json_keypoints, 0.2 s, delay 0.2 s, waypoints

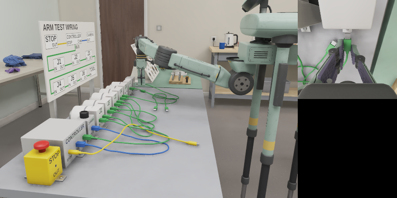R 743 -326 52, -1 0 -100, 0 -100 0, 15. Base. Camera 462 1211 398, 15 -95 -28, -99 -15 0
{"arm": {"points": [744.4, -326.2, 172.1, 743.4, -308.4, 52.2, 743.5, -343.3, 52.1]}, "base": [0.0, 0.0, 0.000]}

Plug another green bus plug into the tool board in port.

{"arm": {"points": [746.6, -325.9, 171.4, 746.3, -315.6, 51.4, 746.4, -335.7, 51.4]}, "base": [0.0, 0.4, 0.000]}
